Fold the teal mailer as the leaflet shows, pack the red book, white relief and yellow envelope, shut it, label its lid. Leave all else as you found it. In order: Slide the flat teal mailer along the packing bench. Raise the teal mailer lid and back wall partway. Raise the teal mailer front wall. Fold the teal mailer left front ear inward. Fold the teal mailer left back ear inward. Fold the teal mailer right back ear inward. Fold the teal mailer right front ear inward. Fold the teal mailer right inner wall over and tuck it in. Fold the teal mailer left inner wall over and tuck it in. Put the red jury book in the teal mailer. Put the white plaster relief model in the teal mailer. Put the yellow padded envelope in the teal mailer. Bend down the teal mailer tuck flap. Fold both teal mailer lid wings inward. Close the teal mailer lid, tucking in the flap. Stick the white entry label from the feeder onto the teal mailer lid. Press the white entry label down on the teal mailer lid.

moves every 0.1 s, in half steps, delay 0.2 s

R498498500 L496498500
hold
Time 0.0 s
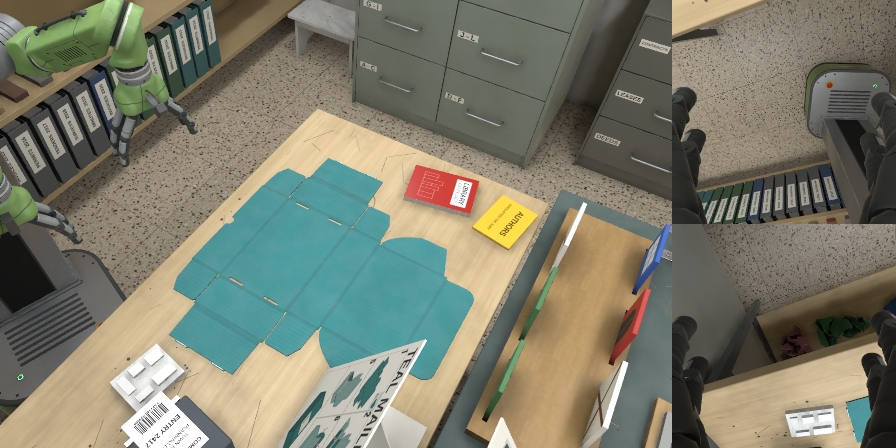C551 R369701397500600500577500564126t518426647i518574647m482574647r482426647e295654414 L412691460500600500422500437126t518574647i518426647m482426647r482574647e343654482

Re502498500 Le504510498
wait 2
R496498500 L498498500
hold
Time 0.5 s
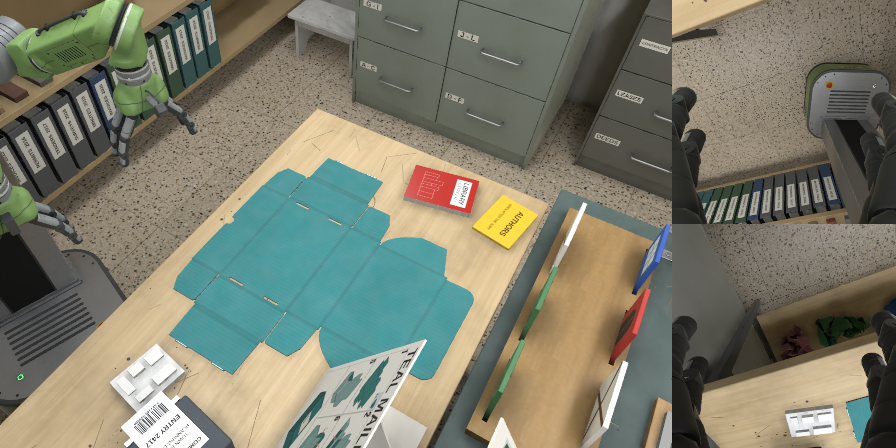C551 R369701397500600500577500564126t518426647i518574647m482574647r482426647e295653414 L412691460500600500422500437126t518574647i518426647m482426647r482574647e343656482

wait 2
B500502501
B502508506
B503517512
B505528520
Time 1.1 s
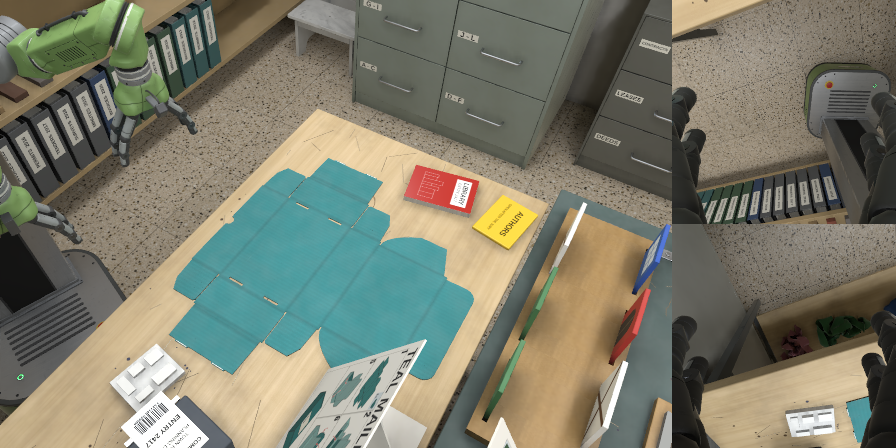C551 R369701397500600500577500564126t518426647i518574647m482574647r482426647e296653415 L412691460500600500423500437126t518574647i518426647m482426647r482574647e344656483

B506537526
B508545532
B509551535
B509556539
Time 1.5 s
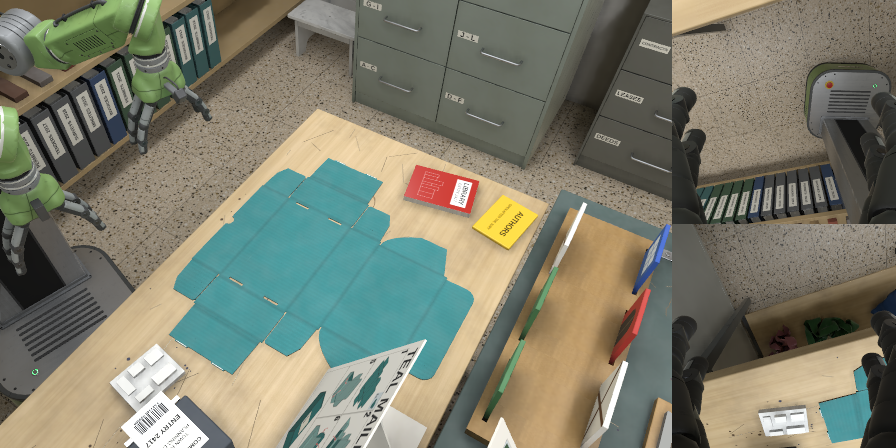C551 R384701409500600500573500568126t518426647i518574647m482574647r482426647e313653423 L423691474500600500427500432126t518574647i518426647m482426647r482574647e356656494

B509558541
B509558542
B510557540
B509555539
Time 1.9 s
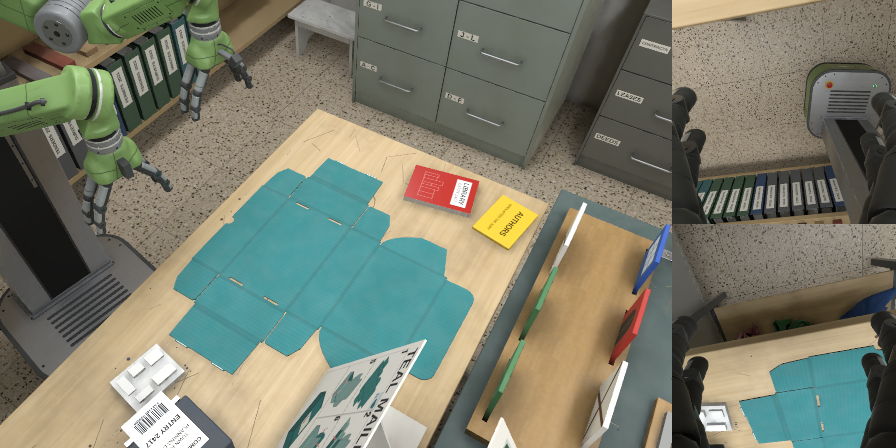C551 R411701434500600500565500576126t518426647i518574647m482574647r482426647e338653440 L443691503500600500435500424126t518574647i518426647m482426647r482574647e373656516

B508551536
B507544531
R494498498 B507536525
B505527520
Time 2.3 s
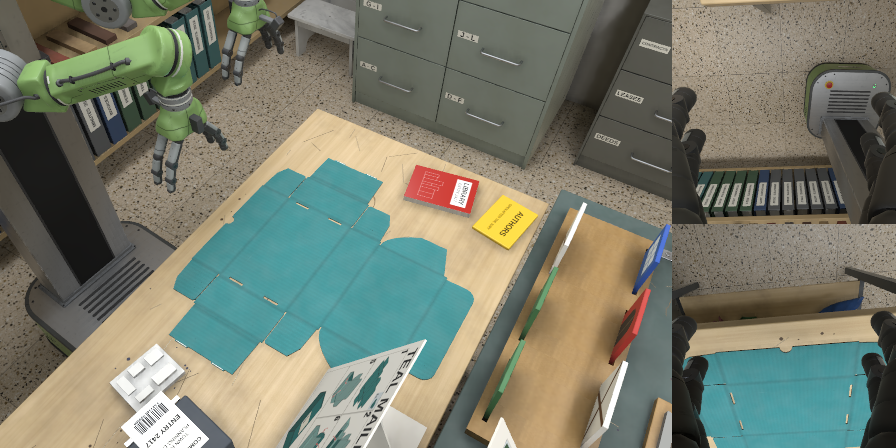C551 R434701461500600500556500583126t518426647i518574647m482574647r482426647e360653457 L458692533500600500444500417126t518574647i518426647m482426647r482574647e386655537

B503518513
hold
hold
hold
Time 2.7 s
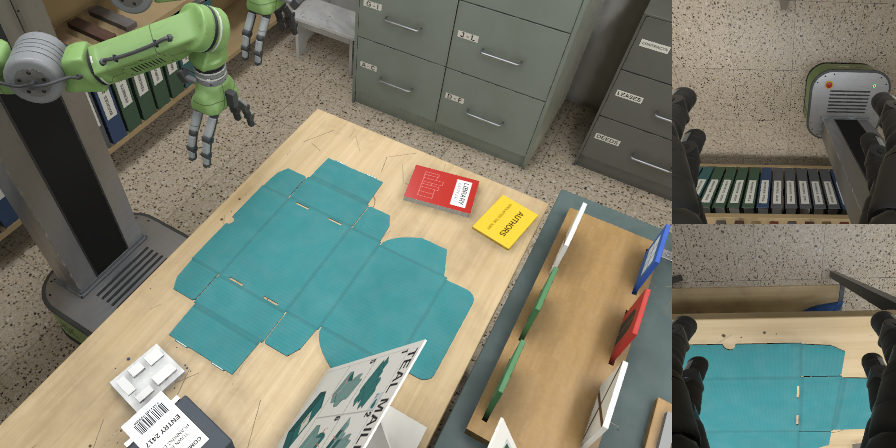C551 R443701474500600500552500586126t518426647i518574647m482574647r482426647e367653465 L463692548500600500448500415126t518574647i518426647m482426647r482574647e390655545

hold
hold
hold
hold
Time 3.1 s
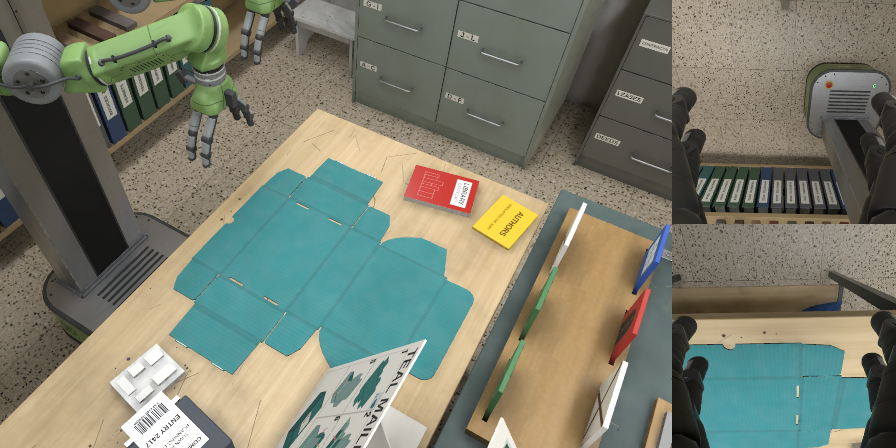C551 R442701473500600500552500586126t518426647i518574647m482574647r482426647e367653465 L462691546500600500448500415126t518574647i518426647m482426647r482574647e391656545

hold
hold
hold
R535492427472476480500t500505500i500495500m500495500r500505500 L499498466500534498500t500495500i500505500m500505500r500495500
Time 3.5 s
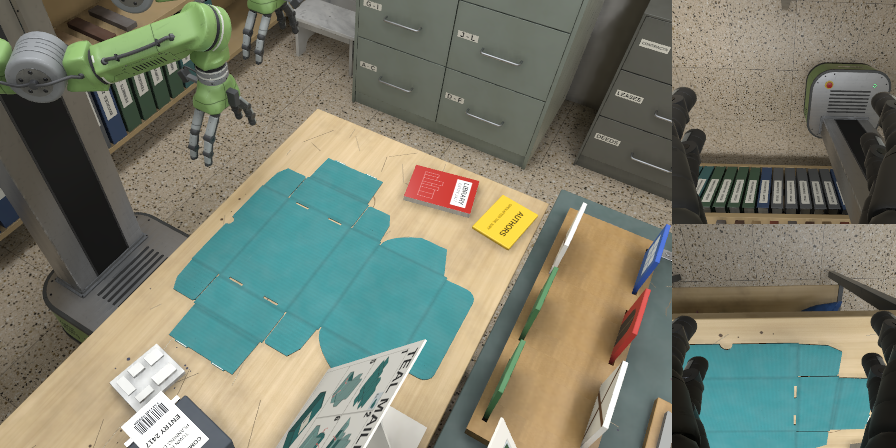C551 R443701474500600500552500586126t518426647i518574647m482574647r482426647e368653465 L463691547500600500448500415126t518574647i518426647m482426647r482574647e391656545

R574482355441454465500t500510500i500490500m500490500r500510500 L505502436500566496500t500489500i500511500m500511500r500489500
R581462319423452465500t500511500i500489500m500489500r500511500 L505502422500580494500t500488500i500512500m500512500r500488500
R565442315414462471500t500509500i500489500m500489500r500511500 L501502424500580494500t500491500i500511500m500511500r500489500
R547416323406474478500t500507500i500489500m500489500r500511500 L497500428500578494500t500494500i500511500m500511500r500489500
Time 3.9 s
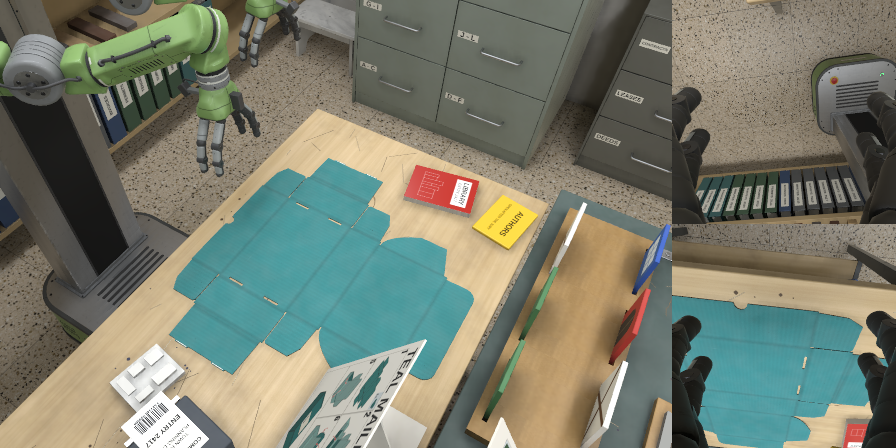C551 R453698454517596476535517592116t518434647i518566647m482566647r482434647e367656463 L464692539502600500425501434116t518566647i518434647m482434647r482566647e391658543

R533394333402482482500t500506500i500489500m500489500r500511500 L493500432500578494500t500495500i500511500m500511500r500489500e500508490
R522370356398488486500t500505500i500489500m500489500r500511500e488512492 L491500434502578494500t500495500i500511500m500511500r500489500e498504490
R512356382398492488500t500506500i500489500m500489500r500511500 L489500436502578494500t500493500i500511500m500511500r500489500e496502490
R507348418402494490500t500507500i500489500m500489500r500511500e494510496 L489500436502580492500t500492500i500511500m500511500r500489500e498506490
